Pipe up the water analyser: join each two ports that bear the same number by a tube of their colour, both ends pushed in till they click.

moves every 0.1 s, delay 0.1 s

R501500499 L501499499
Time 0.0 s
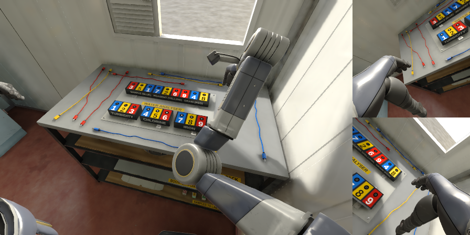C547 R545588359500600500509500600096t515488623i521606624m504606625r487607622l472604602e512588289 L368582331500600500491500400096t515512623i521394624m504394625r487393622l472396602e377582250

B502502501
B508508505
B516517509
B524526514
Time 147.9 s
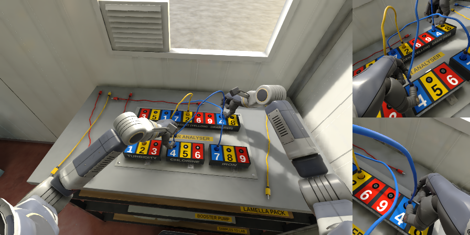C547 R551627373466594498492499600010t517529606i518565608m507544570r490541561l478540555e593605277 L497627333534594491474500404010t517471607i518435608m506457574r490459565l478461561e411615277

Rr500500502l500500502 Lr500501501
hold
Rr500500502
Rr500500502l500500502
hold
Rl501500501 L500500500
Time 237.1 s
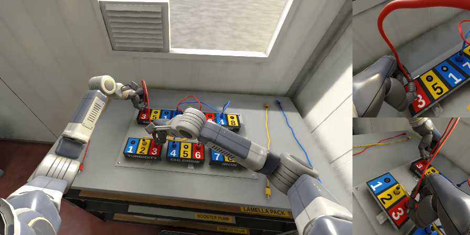C547 R478629334468594487461500592000t517541605i519555608m507545563r490543556l478542551e576603289 L462628382533594491474500404000t518461605i519447607m507455563r490457556l478458551e416607291

R504501500t500485501i499513499m500497508r501497507l501497506 L498500499t496524509i496472508m500500507r500502508l501503506
R505499501t500483502i498515500m500500504r500498508l501498507 L497500500t495529508i496467507m500500505r500501505l501502507
R506496501t499482502i498514501m500500502l501499505 L498498500m499500506
R505492501t500493501i499505501m500501504 L499495500t499510500i499491500r500500502l500500502
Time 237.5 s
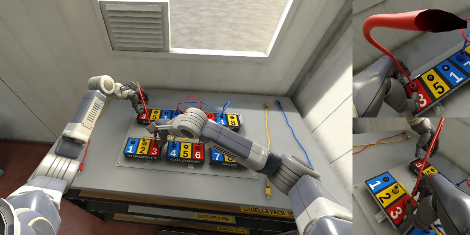C547 R480629335469594487461500592014t517527606i517568607m507543570r490540564l479539558e577603289 L461628382533594491474500404032t514485615i515419616m507456570r490459563l479461558e415607291

R507485501t500499500 L497494500t501502500i500499500r500500502l500500501
R509476502t500502500i500498500 L496493500i500502500r500500502
R510466503t500502500 L495491500t501500500r500500502
R511458503e505477513 L495489500i500501500
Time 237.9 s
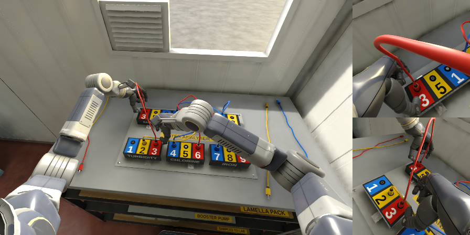C547 R482622336468594487461500592019t517523607i517571608m507543574r490540566l479539559e578601290 L460626382533594491474500404039t514490615i515415615m506457574r490459564l478461559e415606291

R510451503e504471516 L495487500
R511448503e502471515 L496485501e495490506
R515453503500498500500e505474510 L496482500
R521462503501496499500 L496480500
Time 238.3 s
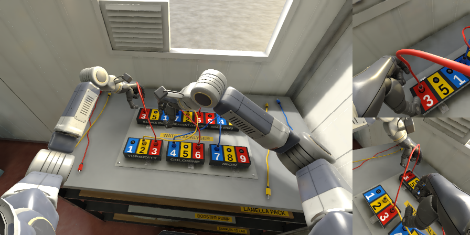C547 R488599338468594487461500592017t517524607i517570608m507543574r490540566l479539559e580589296 L457620383533594491474500404039t515490614i515416615m506457574r490460566l478461559e413603293

R531474504502494498500 L497479500
R541485505502492498500 L497478500
R549495506503490497500 L497477500
R553501506504488497500e527506480 L497478500
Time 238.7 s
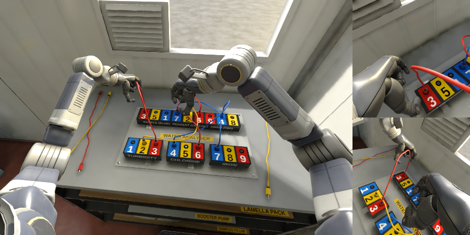C547 R503589340473595487452498588017t517524607i517570608m507543574r490540566l479539559e587583295 L455611383533594491474500404039t515490614i515416615m506457574r490460566l478461559e411598295

R554504506504487497500e526506479 L497478500
R554505506504487496500e522505480 L497478499
R554504506504488496500e518503482 L497478500
R554504505504488496500e516501484 L497478500
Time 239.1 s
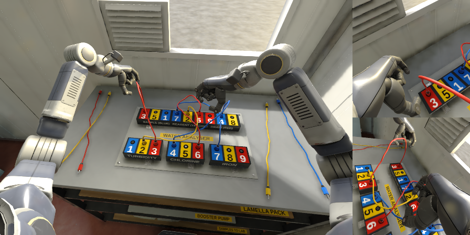C547 R526591343480597488436496577017t517524607i517570608m507543574r490540566l479539559e598586286 L454601384533594491474500404039t515490614i515416615m506457574r490460566l478461559e410593298

R554504505504487496500e514499486 L497478500
R554504506504487496500e512497489 L497478499
R553504506504487496500e510494492 L497480497500501500500
R553504505504487496500e509492494 L499484493500502500500
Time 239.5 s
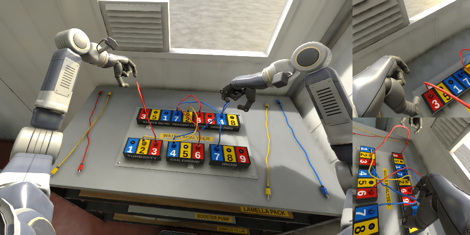C547 R551593347487599491422496563017t517524607i517570608m507543574r490540566l479539559e605586279 L452592384533594491473500404039t515490614i515416615m506457574r490460566l478461559e409587301

R554504505504487496500e508490496 L501487489500504500500
R554504506504488496500e506488499 L503491484500506500500
R553503506504488496500e505484502 L504493481500507500500
R553504505504487496500e504482503 L505496479500507500500
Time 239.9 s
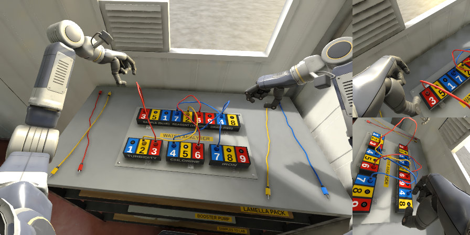C547 R575595350493600495412497547017t517524607i517570608m507543574r490540566l479539559e609583276 L453587378532594489467500406039t515490614i515416615m506457574r490460566l478461559e408585301

R548509504504488496500 L506497478500507500500
R541514504503491496500 L506497478500507500500
R532522503502493497500 L506496478499508500500
R524529502501495498500 L505496479499508500500
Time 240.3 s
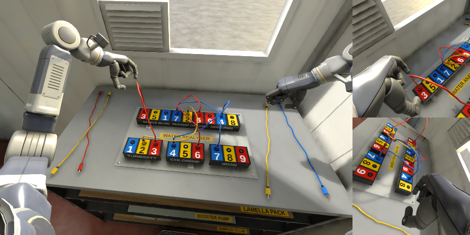C547 R595600352499600499405499532017t517524607i517570608m507543574r490540566l479539559e610576277 L456585369531594486457500410039t515490614i515416615m506457574r490460566l478461559e406587299

R516536502501498499500 L505497479500507500500
R510541501 L505497478500507500500
R507543500e496513499 L506496478500508500500e497501497
R507542500 L506496479500507500500e497501497
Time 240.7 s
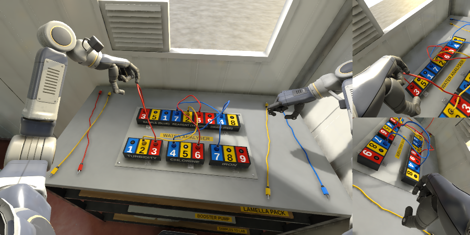C547 R602617353499600500404499530017t517524607i517570608m507543574r490540566l479539559e609580278 L458584360529594482447500415039t515490614i515416615m506457574r490460566l478461559e406590297

R507537500 L505496481500506500500e498501498
R505531500 L504497484499506500500
R504522500 L502498488499504500500
R502513499 L502499492500503499500
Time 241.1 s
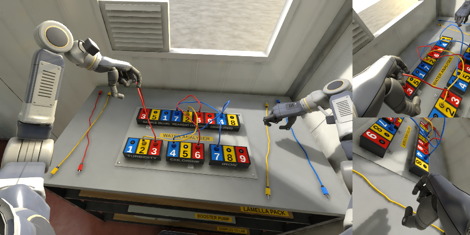C547 R605633354499600500404500530017t517524607i517570608m507543574r490540566l479539559e607585278 L460583353526594479439499421039t515490614i515416615m506457574r490460566l478461559e404590296

R500506499 L501499496
L500499498
hold
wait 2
L499500499
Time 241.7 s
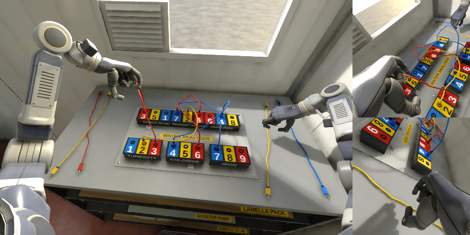C547 R605635354500600500404500530017t517524607i517570608m507543574r490540566l479539559e606586279 L461583351527594479438500422039t515490614i515416615m506457574r490460566l478461559e404591295

R499498499
L498500499
L499500499
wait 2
R499502496t500504500i500495500
